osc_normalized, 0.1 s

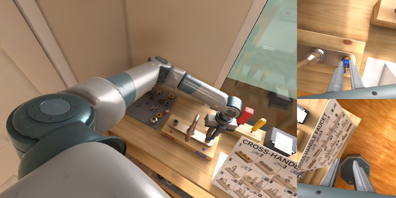R 463 -277 407, 0 0 -100, -82 -58 -1, 40. L 594 86 113, 0 0 -100, 56 -83 0, 16. Base. Head 47 48. Camera 110 56 816, 45 49 -75, 73 -68 0

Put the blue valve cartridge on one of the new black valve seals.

[0.000, 0.000, 0.000, 0.000, 0.000, 0.000, 0.38, 0.001, 0.001, -0.002, 0.003, 0.002, 0.014, 0.51, 0.000, 0.000, 0.000, 0.000, 0.000]
